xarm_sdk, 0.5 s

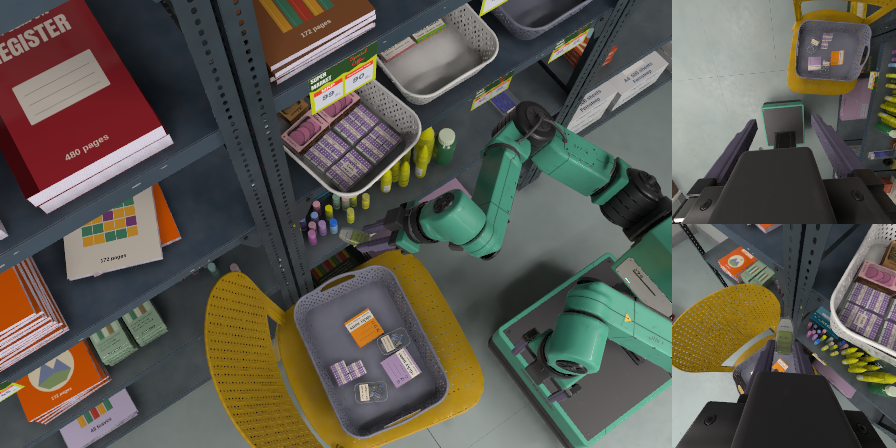R 544 -402 1037, 42 -44 -79, -78 -62 -7, 26. L 455 -43 1067, 0 0 -100, 0 -100 0, 80. Camera 802 -51 2200, -18 -32 -93, -83 55 -3
right.set_servo_cartesian([543.9, -401.9, 1037.3, -175.2, -37.6, -54.3])
right.set_gripper_position(275)
left.set_servo_cartesian([455.1, -42.8, 1067.3, -179.8, 0.2, 0.0])
left.set_gripper_position(850)

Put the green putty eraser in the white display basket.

right.set_servo_cartesian([535.7, -407.7, 1075.5, -173.6, -40.1, -58.1])
right.set_gripper_position(188)
left.set_servo_cartesian([455.3, -42.8, 1067.3, -179.9, 0.1, 0.0])
